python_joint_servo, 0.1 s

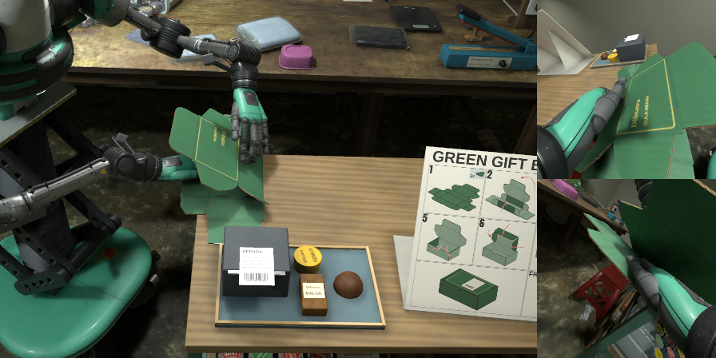R joints 41 37 -63 113 25 -36 23, 468 46 771, 25 29 -92, 60 70 39, 29, tips 56 104 74, 27 143 97, 4 153 102, -17 145 98, -40 122 85. L joints 39 43 -26 102 78 -67 -3, 521 130 856, -16 -38 -91, -80 60 -11, 0, tips 55 -104 74, 18 -109 123, 5 -109 123, -13 -107 122, -35 -113 96. Torso joints 203. Base. Camera 976 -828 1639, -27 72 -64, 92 39 6
right.servo_j([0.716, 0.647, -1.092, 1.966, 0.430, -0.629, 0.398])
right.gripper.move(0.029)
right.move_thumb(0.056, 0.104, 0.074)
right.move_index(0.027, 0.143, 0.097)
right.move_middle(0.004, 0.153, 0.102)
right.move_ring(-0.017, 0.145, 0.098)
right.move_little(-0.040, 0.122, 0.085)
left.servo_j([0.678, 0.748, -0.459, 1.781, 1.365, -1.163, -0.046])
left.gripper.move(0.000)
left.move_thumb(0.055, -0.104, 0.074)
left.move_index(0.018, -0.109, 0.123)
left.move_middle(0.005, -0.109, 0.123)
left.move_ring(-0.013, -0.107, 0.122)
left.move_little(-0.035, -0.113, 0.096)
torso.move(0.203)
base.move(0.000, 0.000, 0.000)

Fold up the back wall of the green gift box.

right.servo_j([0.759, 0.632, -1.124, 1.937, 0.489, -0.677, 0.370])
right.gripper.move(0.014)
right.move_index(0.028, 0.140, 0.100)
right.move_middle(0.009, 0.140, 0.114)
right.move_ring(-0.016, 0.142, 0.101)
right.move_little(-0.039, 0.122, 0.086)
left.servo_j([0.710, 0.725, -0.507, 1.736, 1.363, -1.224, -0.045])
left.gripper.move(0.001)
left.move_index(0.023, -0.106, 0.124)
left.move_middle(0.008, -0.098, 0.127)
left.move_little(-0.036, -0.115, 0.094)
torso.move(0.202)
